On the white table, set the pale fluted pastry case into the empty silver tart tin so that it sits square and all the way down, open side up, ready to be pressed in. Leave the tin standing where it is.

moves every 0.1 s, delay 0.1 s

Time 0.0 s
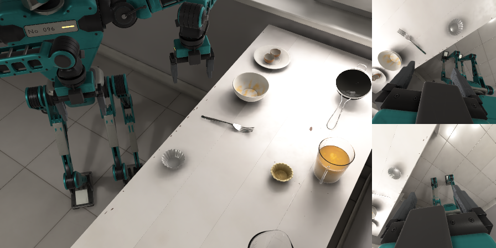C550 R428702431500600500402500481094e355658432 L503703468500600500402500480094e520662539

hold
L501504499
L503509498499499499500
L507517495498498499500
L512525491497497499500
L518531487495495498500
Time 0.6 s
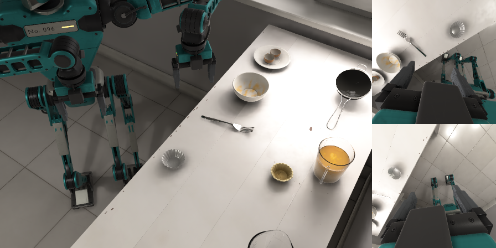C550 R428702431500600500402500481094e355658432 L505708466501600498402501478094e520665538

L524535483493493497500
L529534480493492496500
L532531477492492495500
L535527475491492495500
L537524475491491496500
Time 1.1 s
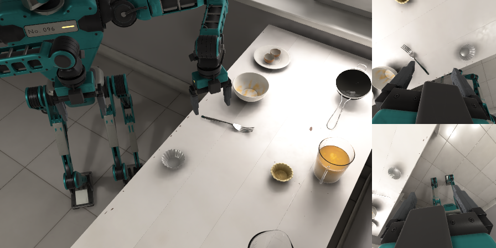C550 R428702431500600500402500481094e355658432 L520726456509599486406503465094e522672538

L539521473491491496500
L540518472491491495500
L541516472491491495500
L541514472491491495500
L541513472491491495500
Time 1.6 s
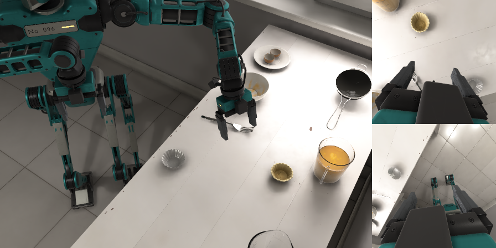C550 R428702431500600500402500481094e355658432 L541737441520594472414503450094e523689531

L542512472491491495500
L542512472491491495500
L542512472492492496500
L540513474494494497500
L537514476495495497500
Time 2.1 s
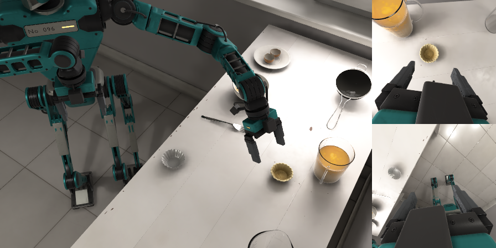C550 R428702431500600500402500481094e355658432 L564744426531587462423501437094e519704516

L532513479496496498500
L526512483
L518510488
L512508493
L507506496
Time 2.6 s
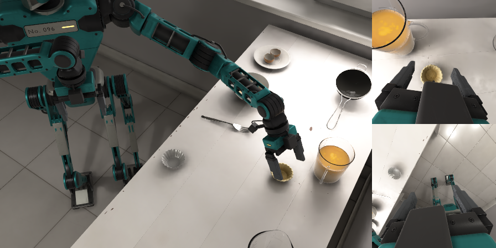C550 R428702431500600500402500481094e355658432 L578750416535585460425500434094e514707498

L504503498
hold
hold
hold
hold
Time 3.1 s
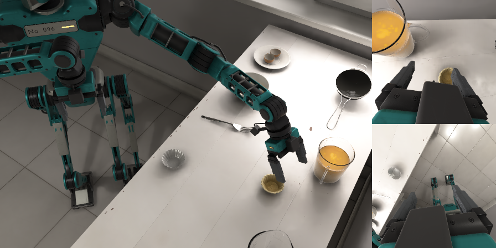C550 R428702431500600500402500481094e355658432 L579752416535585460425500434094e513706494

hold
L496499497
L490498493
L483496488
L479493485
L479495485
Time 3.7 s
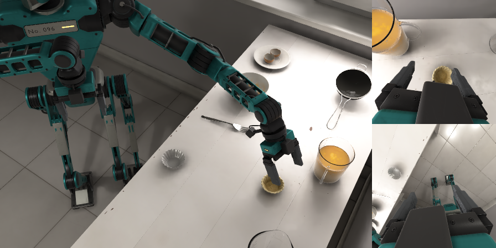C550 R428702431500600500402500481094e355658432 L574750412535585460425500434094e512707494

L482500487
L488505491
L494507496
L498505499
L499503499
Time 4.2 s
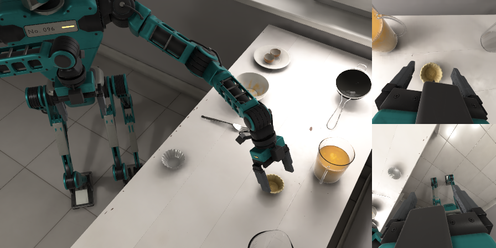C550 R428702431500600500402500481094e356658432 L567751407535585460425500433094e511709493

hold
hold
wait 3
L500504502502500501484
L500508503504500503500
L499513503505500505500
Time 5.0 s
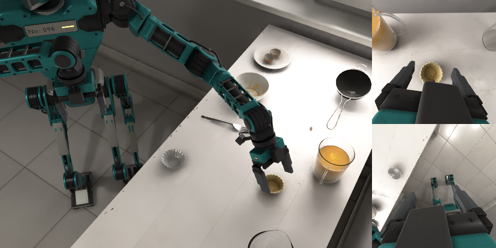C550 R428702431500600500402500481094e355658432 L567753407534586462425500433093e510709492

L499516503505500505500
L499514502
L500509501501500501500
L500506501501500500500
L500503500
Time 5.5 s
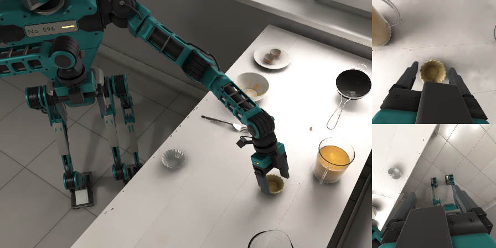C550 R428702431500600500402500481094e355658432 L566759409529590467425500433078e508708487

hold
hold
L500500499500500500484
L500500500500500500485
L500500500
hold
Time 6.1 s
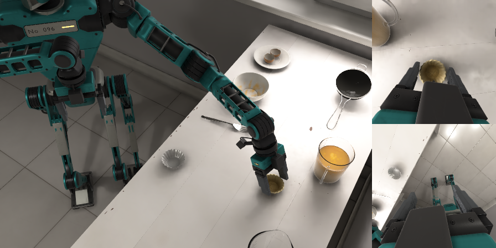C550 R428702431500600500402500481094e355658432 L566760408529590467425500434071e508708486

hold
hold
hold
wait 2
L500497500
L500493500
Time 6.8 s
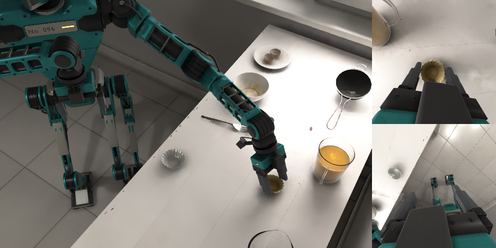C550 R428702431500600500402500481094e355658432 L566760408529590467425500434063e508708486

L500486500
L500482500
L500484500
L500488500
L500494500
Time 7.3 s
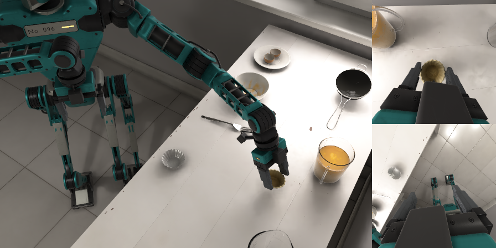C550 R428702431500600500402500481094e355658432 L566752408529590467425500433063e509706487

hold
hold
L495497502
L489493504
L481490506
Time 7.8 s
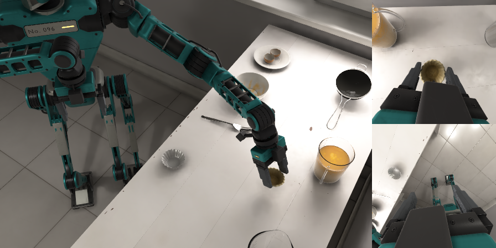C550 R428702431500600500402500481094e355658432 L565750409529590467425500433063e510706488

L472489508500499500500e509506525
L463490511500498500500
L457491513
L455493514500498501500
L454495515
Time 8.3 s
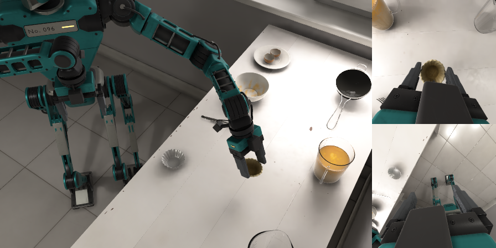C550 R428702431500600500402500481094e356658432 L546745414530590468427500432063e514710502

L453497515501498500500
L454498514501497500500
L454501514
L454502514500498501500
L454504514500498501500
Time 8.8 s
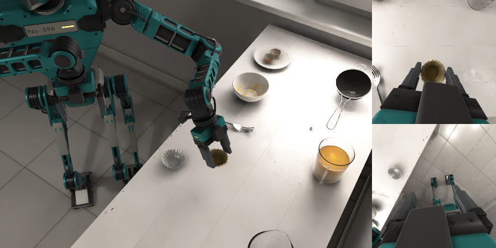C550 R428702431500600500402500481094e356658432 L521744423532590469429500429063e515713510

L454505513500498501500
L456507513
L460509512500499500500
L467510510501499500500e494509496
L475509508
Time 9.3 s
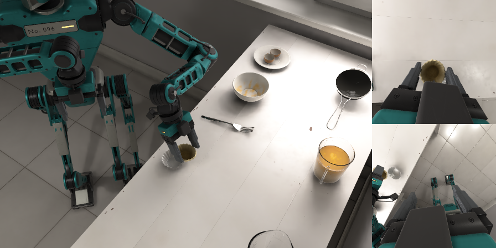C550 R428702431500600500402500481094e356658432 L499747429532590469432500427063e512719510

L483508505
L489507503
L494504501
L497502501
hold
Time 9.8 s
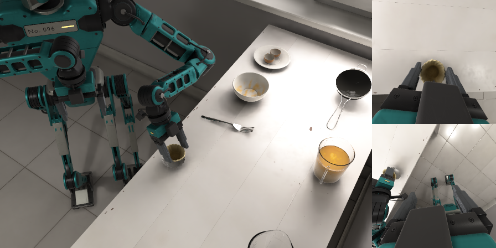C550 R428702431500600500402500481094e355658432 L490751432532590470432500427063e510721509

L500501500
hold
hold
hold
L498502500
L497505501500499500500
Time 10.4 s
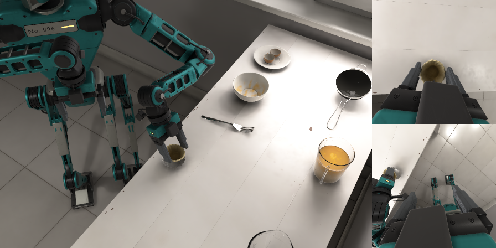C550 R428702431500600500402500481094e355658432 L490751432532590470432500427063e510722509

L497508501
L499510501
L499511501500499500500
L500510501
L500507500
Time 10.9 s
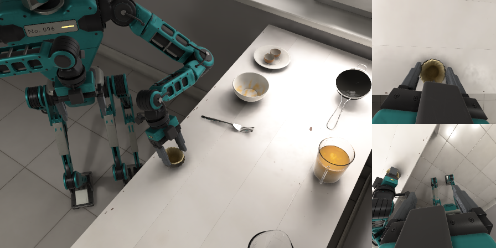C550 R428702431500600500402500481094e355658432 L489756433532590471433500426063e509723510

L500505500
L499503500
L500502500
L500501500
hold
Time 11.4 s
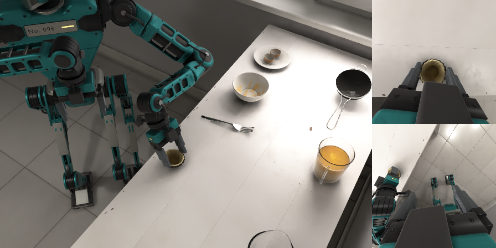C550 R428702431500600500402500481094e355658432 L489758432532590471433500426063e508724510

hold
L500500500500500500515
hold
hold
hold
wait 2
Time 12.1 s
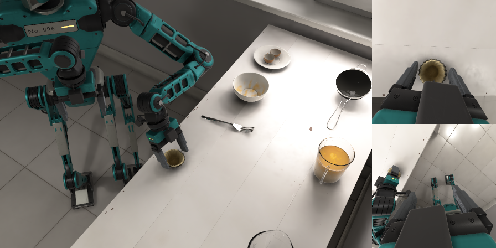C550 R428702431500600500402500481094e355658432 L489758432533590471433500426078e508724510

L500498500
L500495500
L500489500
L499482500
L498475501
L497469502e505490491
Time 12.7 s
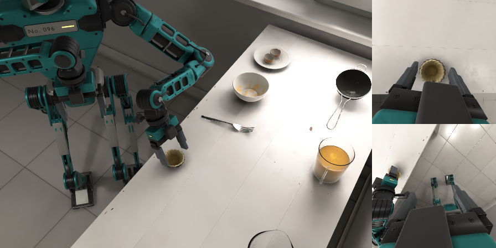C550 R428702431500600500402500481094e355658432 L489754432532590471433500426078e509723509

L496468503e509483490
L496472504e509481491
L497480504e507485494
L497488503500500500500e505489496
L498494501e504492498
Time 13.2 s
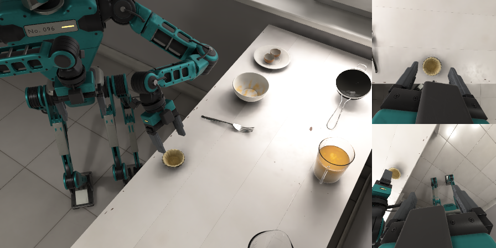C550 R428702431500600500402500481094e355658432 L487739434533590471433500426078e512715504

Le503493499
L500499500
hold
hold
hold
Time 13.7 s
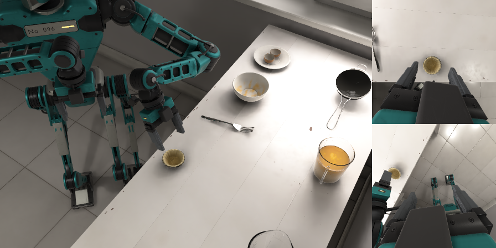C550 R428702431500600500402500481094e355658432 L487737435533590471433500426078e513713504

hold
hold
hold
hold
hold
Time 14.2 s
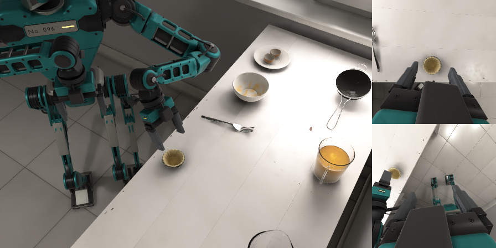C550 R428702431500600500402500481094e355658432 L487737435533590471433500426078e513713504

hold
hold
hold
hold
hold
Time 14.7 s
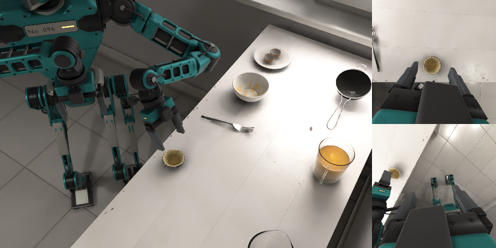C550 R428702431500600500402500481094e355658432 L487737435533590471433500426078e513713504

done
